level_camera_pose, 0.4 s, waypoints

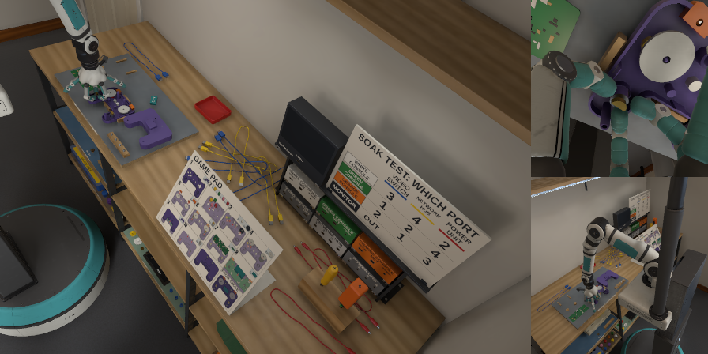R -505 1144 1235, 0 100 -1, 34 0 -94, 22, tips 0 -19 133, 111 -36 131, 11 15 133, -11 15 133, -111 -36 131. Base. Camera 1983, 13 78 62, 99 -17 0
R374786559500600499534500406022t500500500i500500500m500500500r500500500l500500500 B500500500

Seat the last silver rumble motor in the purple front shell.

R374786559500600499535500406010t500507500i502499499m496495500r504495500l498499499
